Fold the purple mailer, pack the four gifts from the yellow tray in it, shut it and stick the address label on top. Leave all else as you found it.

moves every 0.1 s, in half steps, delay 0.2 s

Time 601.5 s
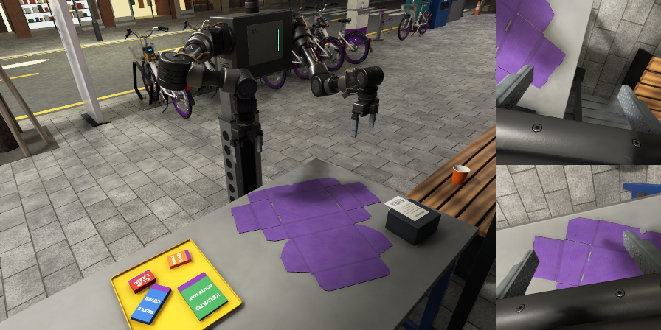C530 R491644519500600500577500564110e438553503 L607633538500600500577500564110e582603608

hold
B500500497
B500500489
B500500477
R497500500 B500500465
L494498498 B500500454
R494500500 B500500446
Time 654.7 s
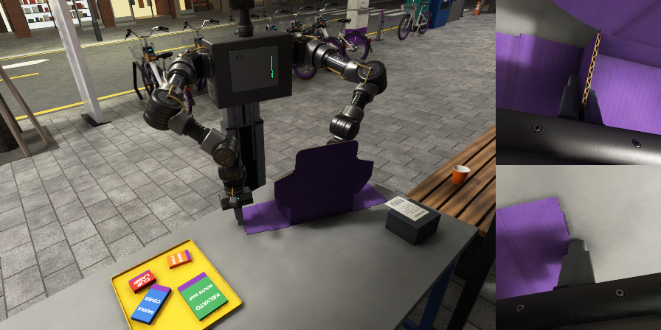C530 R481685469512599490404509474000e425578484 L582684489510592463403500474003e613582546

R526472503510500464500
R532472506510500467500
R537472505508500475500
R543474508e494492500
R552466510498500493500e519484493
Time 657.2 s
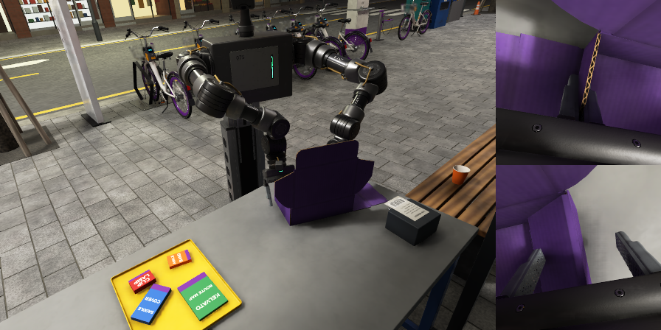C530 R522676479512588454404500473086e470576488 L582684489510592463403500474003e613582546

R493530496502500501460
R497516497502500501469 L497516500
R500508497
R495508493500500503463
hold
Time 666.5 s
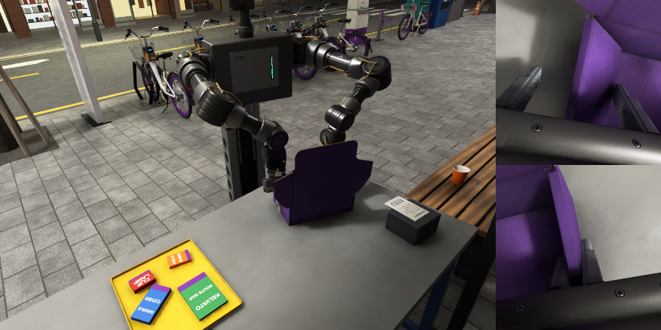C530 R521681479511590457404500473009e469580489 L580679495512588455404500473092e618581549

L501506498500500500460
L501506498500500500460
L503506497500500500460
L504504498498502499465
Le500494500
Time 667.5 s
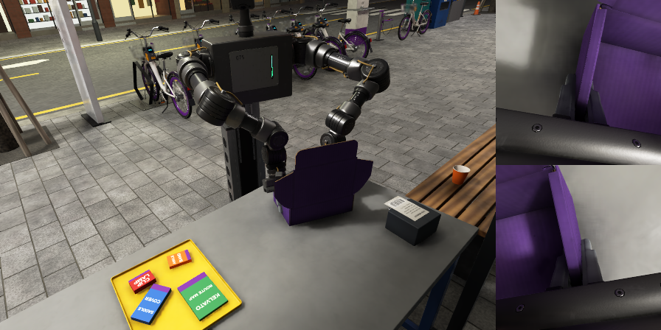C530 R522681479512590457404500473009e470580489 L580680495513589456404500473009e617581549

L501512496
L501516496
L501522496
L500526497
L500528497
L500528497497502500507
hold
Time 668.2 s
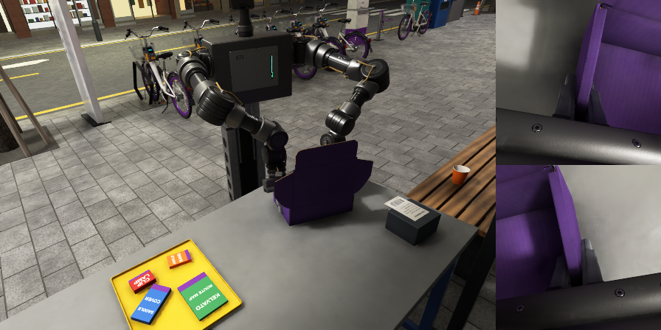C530 R522681479512590457404500473009e470580489 L580681495513589456404500473010e617581549

L501524496496502499500
hold
hold
hold
R504500498494500498490 L501506496496500499490
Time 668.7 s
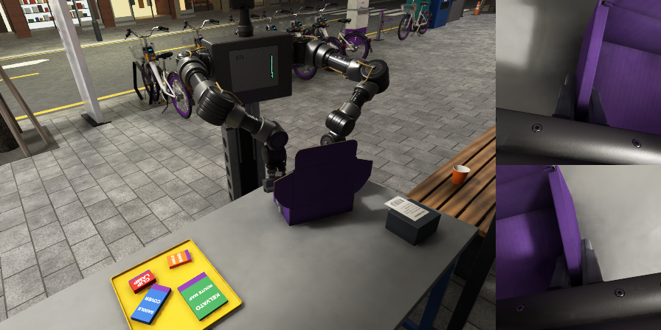C530 R522681479512590457404500473009e470580489 L580681495512589457404500473010e617582549

R504492498494498498516 L500492497496500499516
R504488498 L498490496
L498490496
hold
hold
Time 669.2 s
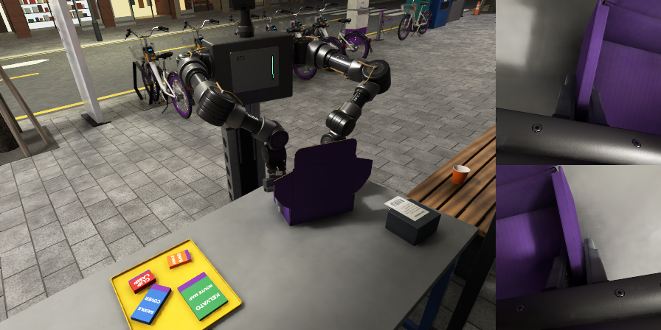C530 R522680479513589456404500473025e469579489 L580680495513589456404500473009e617581548

hold
hold
hold
R499494502 L499494502
R497462503 L499462504
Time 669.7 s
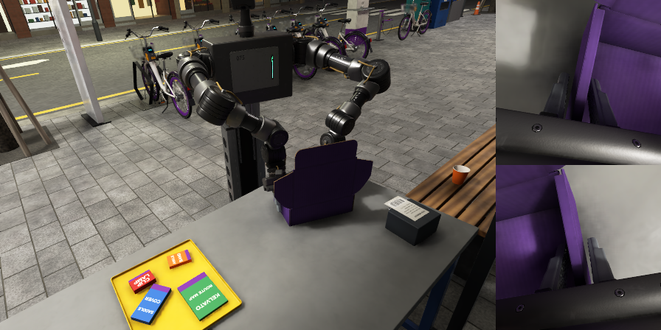C530 R522680479513588455404500472025e470579489 L580680495513588455404500473026e617581549

R496428507 L499426507
R494404513 L498404514
R486400517502500501540 L498398521e510420503
R463398503503500503540 L500398521
R436400483504500501540e429408482 L507394516
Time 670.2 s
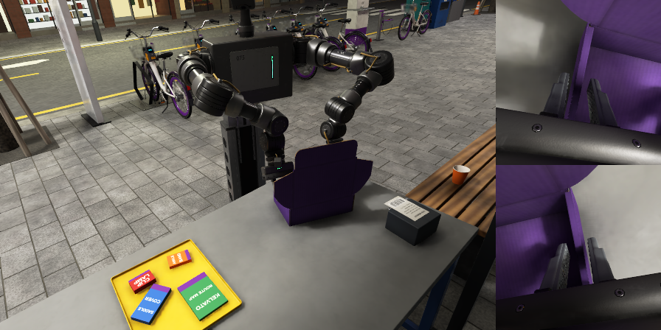C530 R521664481513588455404500472029e468567487 L579664497512588455404500473026e620569549

R403422460506500502540 L514394520
R380452446506500502540 L521396528
R370482437507498504533 L524398533
R366496429506498502500 L529400537
R372506426506498502500 L529402537e523420553
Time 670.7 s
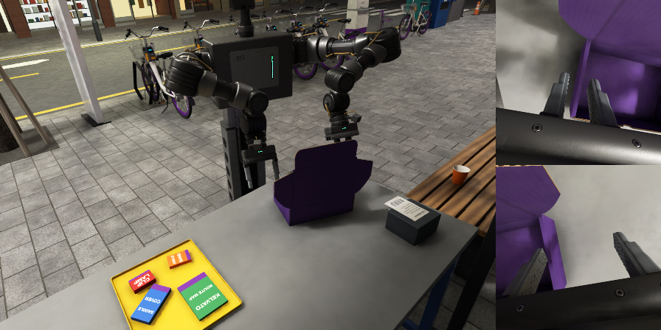C530 R495648471512591460404500471105e441553483 L584636504513588455404500473026e625550556

R370512424506500502500 L530400539
R374516425506500502500e370510524 L529400537
R372518426506500502500e379510532 L530400539e517422572
R376516424506498502500e394512533 L532402540e512418578
R374518425506498502500e408516535 L532408543e514430583
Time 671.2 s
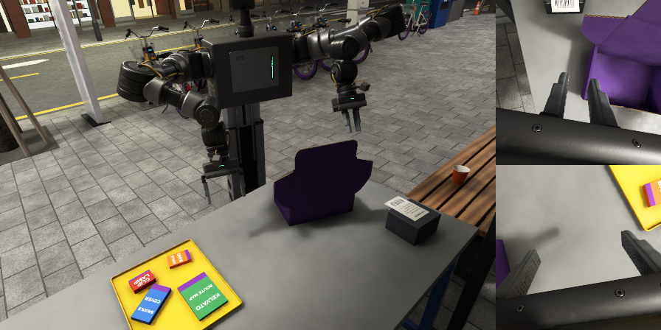C530 R467651455511593464404500471105e407556488 L590615512513588455404500473026e631532571

R373520424506498502500e425516531 L534428547e521458581
R374522425506498502500e437524528 L532456548e524482570
R376524424506498502500e452532522 L524480533
R377526422506500502500
R374532423506500502500 L503500500
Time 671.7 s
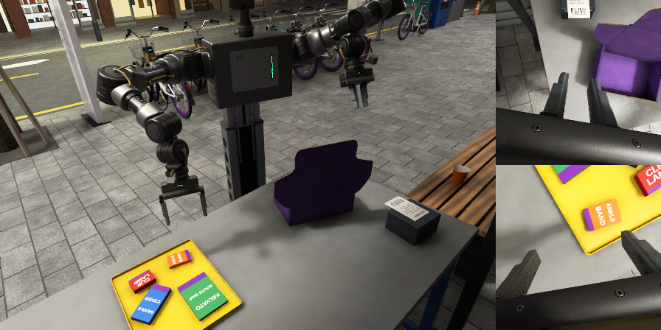C530 R434656436510595470405500469105e389561495 L598599523512588455404500473026e636522588

R377538425504498501500
R397560436503498503500
R422576453503498503500
R458560475
R485528490
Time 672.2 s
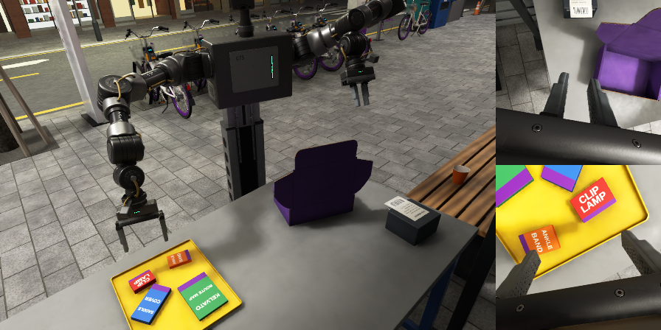C530 R409669422509596474405501468105e391570494 L598599523513588455404500473026e636522588

hold
hold
hold
hold
L500500500
